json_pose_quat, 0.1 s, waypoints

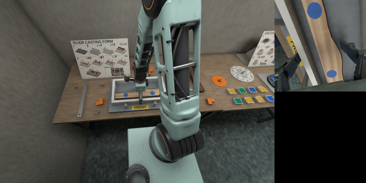R 366 80 894, 0 0 -100, 100 -1 0, 119. Base. Head -5 58. Camera -11 129 1553, 53 -5 -85, -9 -100 0
{"arm": {"position": [0.366, 0.080, 0.894], "rotation": [0.001, -0.709, -0.705, 0.001], "gripper": 0.119}, "base": [0.000, 0.000, 0.000], "head": [-0.086, 1.011]}

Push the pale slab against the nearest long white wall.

{"arm": {"position": [0.358, 0.081, 0.880], "rotation": [0.002, -0.709, -0.705, 0.004]}, "head": [-0.072, 1.008]}
